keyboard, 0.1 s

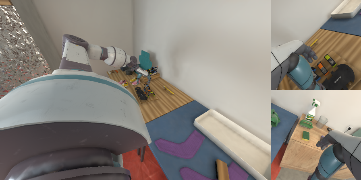R 498 347 -579, 0 100 0, 97 0 23, 119, tips 21 -14 152, 30 130 154, 6 130 155. L 83 507 804, 1 100 -1, -100 1 -8, 88, tips 21 -3 153, 33 -112 155, 9 -112 155. Base. Head 77 37. Camera 677, 0 60 80, 100 0 0

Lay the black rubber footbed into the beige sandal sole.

L> a16 f8 w16 q2
